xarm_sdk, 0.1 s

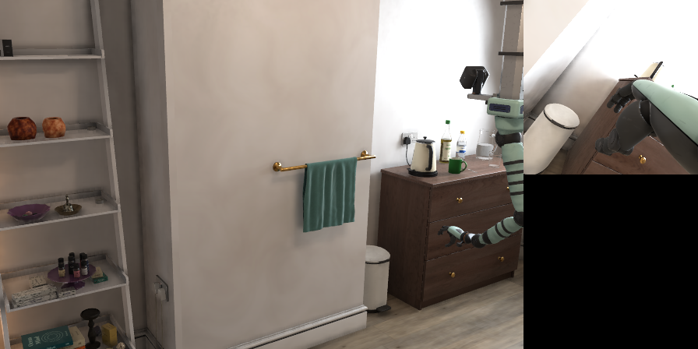R 327 -16 612, 70 -7 -71, 70 -7 71, 60, tips 15 10 125, 24 85 126, 5 84 125, -11 40 66, -27 37 60. Base. Camera -1570 2346 1703, 83 -51 -25, -52 -85 1
arm.set_servo_cartesian([326.9, -16.5, 611.9, 135.1, 0.0, 84.7])
arm.set_gripper_position(529)
arm.move_thumb(15.1, 9.7, 124.6)
arm.move_index(23.9, 84.6, 125.8)
arm.move_middle(5.0, 84.3, 125.1)
arm.move_ring(-11.3, 40.0, 66.1)
arm.move_little(-27.0, 37.3, 59.5)
base.move(0.0, 0.0, 0.0)

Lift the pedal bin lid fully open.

arm.set_servo_cartesian([330.7, -15.3, 612.1, 135.0, -0.1, 85.0])
arm.set_gripper_position(531)
arm.move_thumb(15.2, 9.6, 124.6)
arm.move_index(24.2, 85.2, 125.8)
arm.move_middle(5.0, 84.7, 125.2)
arm.move_ring(-11.3, 39.7, 66.4)
arm.move_little(-26.8, 37.3, 58.8)
base.move(28.9, 4.1, 0.0)
